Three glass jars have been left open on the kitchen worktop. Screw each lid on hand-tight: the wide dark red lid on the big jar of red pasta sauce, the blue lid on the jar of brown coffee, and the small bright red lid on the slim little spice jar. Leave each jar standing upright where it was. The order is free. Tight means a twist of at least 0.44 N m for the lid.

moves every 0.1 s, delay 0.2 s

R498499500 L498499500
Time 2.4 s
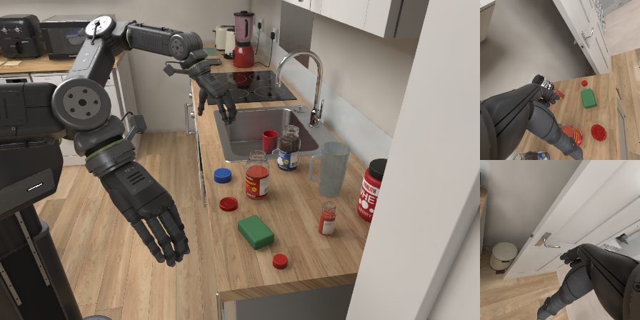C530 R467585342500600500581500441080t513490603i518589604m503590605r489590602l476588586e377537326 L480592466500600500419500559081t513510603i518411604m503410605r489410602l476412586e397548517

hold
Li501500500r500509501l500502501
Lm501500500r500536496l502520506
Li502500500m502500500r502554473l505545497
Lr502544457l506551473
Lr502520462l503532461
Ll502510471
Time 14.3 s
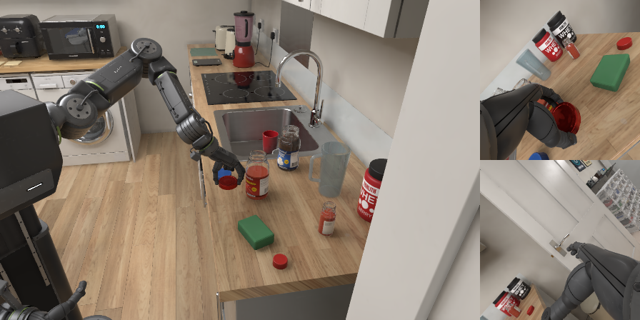C530 R434634347581500559559500419080t512469589i518610590m503611591r489611588l474606569e320634306 L489639465500600500401500488055t513494605i520427605m505426605r492467549l482467544e421560515

L511452543500488500500t501477497i499511499m500511498r500499500
L524464544500488500500t501475496i499512499m500512498r500499499l500499499
R499500500 L537476540500488500500
L541486532500490500500t501478497i499510500
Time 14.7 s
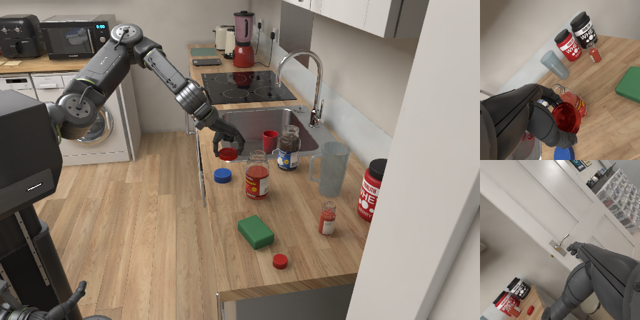C530 R434634347581500559559500419080t512469589i518610590m503611591r489611588l474606569e320634306 L491620476500600500404500474053t513493605i520428605m505427605r492465549l482466544e412552516

L538493523500491500500t501481498i499509500m500510499r499499499
L529497516500494500500t501483498i499508500m500509499
L521498511501495499500t501485499i499507500m500508499
L514499507501497499500
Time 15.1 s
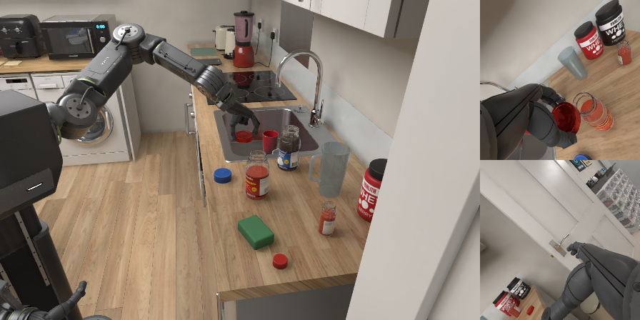C530 R434634347581500559559500419080t512469589i518610590m503611591r489611588l474606569e320634306 L504616487499600499407499463053t513493605i520427605m505427605r492464547l482465543e418555515

L510499504t501486499
L507499503t501484499
L505499502t501482498i499508500m500509499
L503499502t501481498
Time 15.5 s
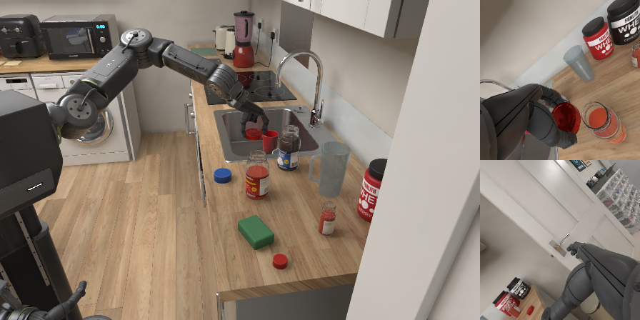C530 R434634347581500559559500419080t512469589i518610590m503611591r489611588l474606569e320634306 L510615489500600500409499459054t513493605i520427605m505427605r491464547l482465543e422557514

Li499509500
Lm500510499
hold
hold
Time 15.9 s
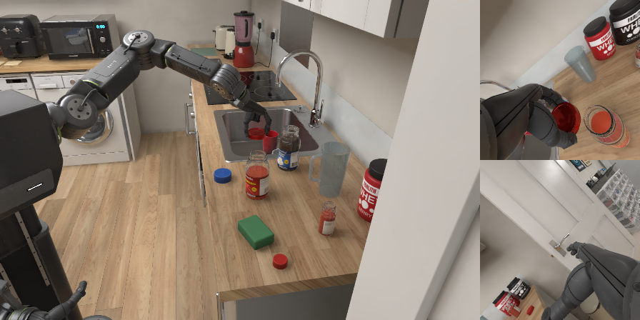C530 R434634347581500559559500419080t512469589i518610590m503611591r489611588l474606569e320634306 L511616490500600500409500459054t513493605i520427605m505427605r491464547l482465543e422558514

L498503490501500497500
L498507481503500494500
L498511473504500491500
L498513471504500490500
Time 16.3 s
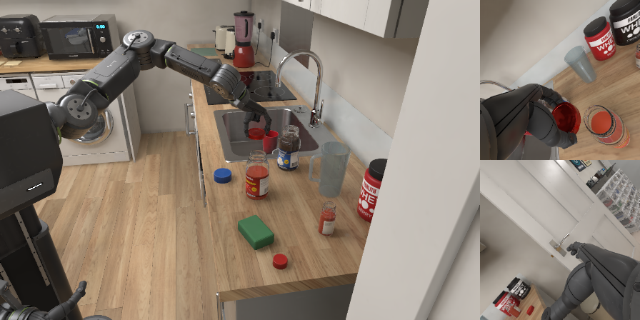C530 R434634348581500559559500419080t512469589i518610590m503611591r489611588l474606569e320634306 L511616489500600500409500459054t513493605i520427606m505427605r491464547l482465543e423558514

L498514476503500491500
L498514483503500493500
L498512491
L498510496
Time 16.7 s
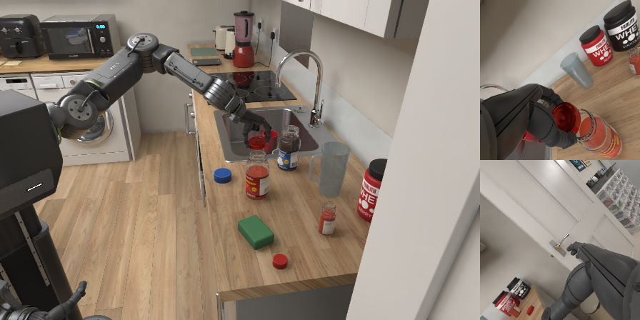C530 R434634347581500559559500419080t512469589i518610590m503611591r489611588l474606569e320634306 L511620481511599505409512459054t513493605i520427606m505427605r491464547l482465543e426560513

L498508499
L499507500
L500505501
L502503502
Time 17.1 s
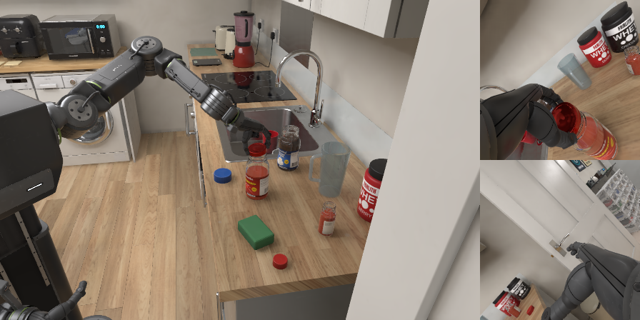C530 R434634348581500559559500419080t512469589i518610590m503611591r489611588l474606569e320634306 L511625478514599506410516460054t513493605i520427606m505427605r491464547l482465543e428562513

L503503502498500504500
L503503501496500508500
L502504501495500511500
L501505501495500510500
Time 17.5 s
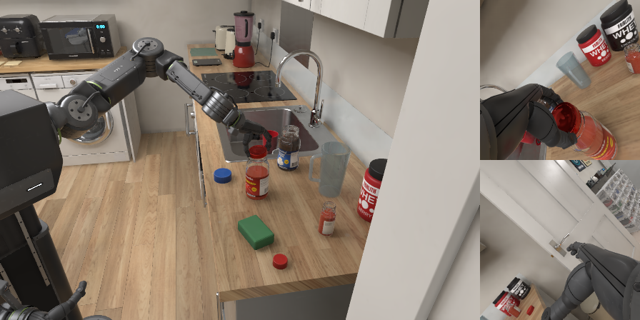C530 R434634347581500559559500419080t512469589i518610590m503611591r489611588l474606569e320634306 L512626479513599506410514460054t513493605i520428606m505427605r491464547l482465543e428563513

L500506500497500507500
L499506500t500481498
L498504500
hold
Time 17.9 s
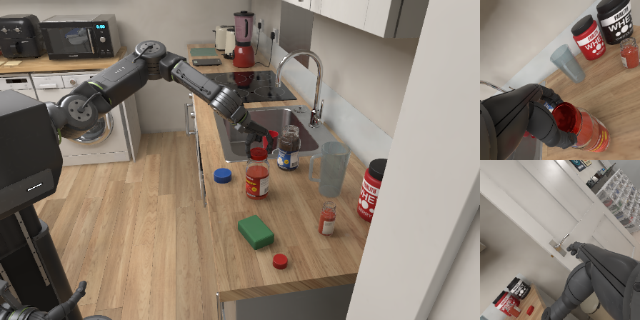C530 R434634347581500559559500419080t512469589i518610590m503611591r489611588l474606569e320634306 L513628479501600500409501459053t513493605i520428606m505427606r491464547l482465543e430565512

hold
L499503500500509500500t500478497i499510499m500511498
L498503500500518500500t501467492i499516498m500517496
L498503500500529500500t502463491i499518498m500519496
